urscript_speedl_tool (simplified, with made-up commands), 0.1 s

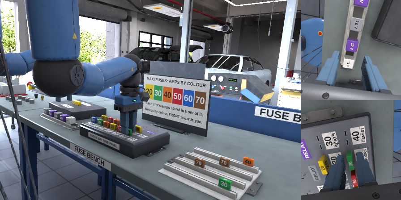R -65 244 756, 0 100 0, -65 0 -76, 24. L -383 192 1004, 0 100 0, 65 0 76, 44. Base. Camera 1176, 1 18 98, 100 -5 0

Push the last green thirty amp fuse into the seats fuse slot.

right: speedl(in_tool([0.006, -0.008, -0.081, 0.00, 0.00, 0.00]), a=5)
right: rq_move(190)
left: speedl(in_tool([0.000, 0.000, 0.000, 0.00, 0.00, 0.00]), a=5)
left: rq_move(136)
set_base([0.000, 0.000, 0.00])
